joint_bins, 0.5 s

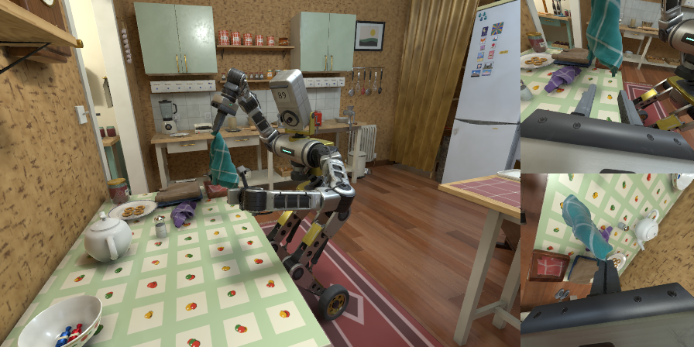R joints 144 -5 -107 52 -59 96 -68, 474 31 1140, 45 -8 -89, 78 52 34, 2. L joints 72 55 -61 71 150 -90 -86, 476 218 929, -17 -95 -26, -97 20 -10, 40. Torso joints 236. Base. Camera 796 983 1268, -45 -84 -31, -87 48 -4

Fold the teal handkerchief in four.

116 144 147 134 126 110 60 0 121 124 140 127 126 126 137 92 128 128 128 128
